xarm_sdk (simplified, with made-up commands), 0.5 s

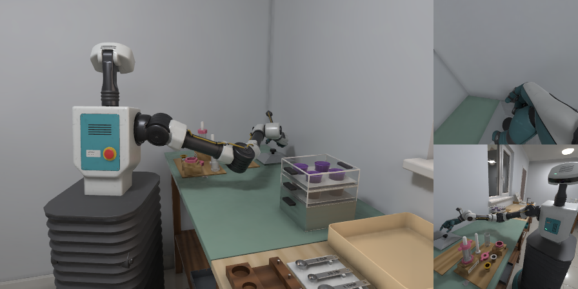R 599 -663 104, 74 35 -58, 42 -91 0, 41, tips 15 8 125, 15 86 126, 6 44 74, -10 40 66, -22 39 59. Base. Camera -1092 -489 521, 97 8 -25, 8 -100 -1
arm.set_servo_cartesian([599.3, -662.9, 104.4, -179.8, -54.6, 24.8])
arm.set_gripper_position(365)
arm.move_thumb(14.8, 8.4, 124.5)
arm.move_index(15.0, 85.6, 125.6)
arm.move_middle(6.4, 43.6, 73.8)
arm.move_ring(-9.9, 40.1, 65.8)
arm.move_little(-21.6, 38.7, 59.3)
base.move(0.0, 0.0, 0.0)

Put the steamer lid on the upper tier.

arm.set_servo_cartesian([599.4, -661.9, 93.6, -180.2, -55.0, 25.1])
arm.move_thumb(14.8, 8.7, 124.5)
arm.move_index(15.1, 85.9, 125.6)
arm.move_middle(6.4, 43.6, 73.9)
arm.move_ring(-9.9, 40.1, 65.9)
arm.move_little(-21.4, 38.8, 59.1)
base.move(0.0, 0.1, 0.0)
